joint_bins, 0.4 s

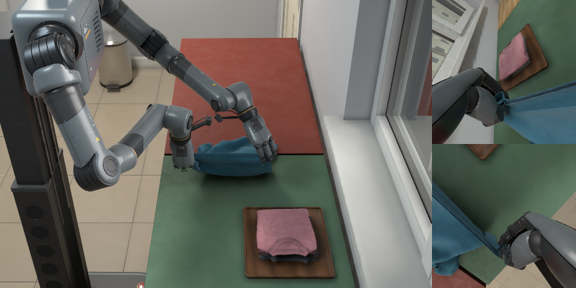R joints 19 31 -67 110 35 -74 156, 365 47 120, -6 79 -61, 5 -61 -79, 0, tips 16 46 120, 24 58 125, 6 59 124, -13 53 121. L joints 31 26 -53 78 41 -34 -28, 615 41 121, 32 6 -94, -37 93 -6, 0, tips 17 -43 121, 24 -56 124, 6 -55 123, -13 -51 121. Torso joints 918. Base. Camera 507 -1435 1224, -3 81 -58, 100 2 -1

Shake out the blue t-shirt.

111 143 134 115 132 160 111 0 128 128 128 128 128 128 128 128 128 128 128 128 134 91 120 79 101 143 135 0 128 128 128 128 128 128 128 128 128 128 128 128 128 128 128 128
